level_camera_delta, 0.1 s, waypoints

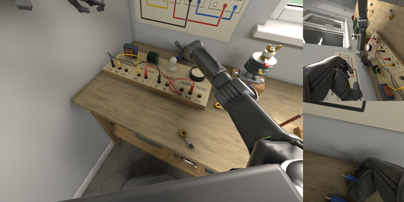R 167 478 671, -42 86 28, 56 0 83, 1, tips 13 28 90, 16 46 91, 6 36 56, -8 34 51, -18 33 46. L -177 153 456, 13 79 60, -99 10 7, 13, tips 14 -21 90, 14 -58 91, 5 -36 62, -8 -34 56, -18 -33 50. Base. Camera 483, 0 81 58, 100 0 0

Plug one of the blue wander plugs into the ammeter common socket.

R499463500500500500499t504520488i504482486m500500498r500500498l500501498 L499499500500500500501t500500500i500499500m500500500r500500500l500500500 B500500500
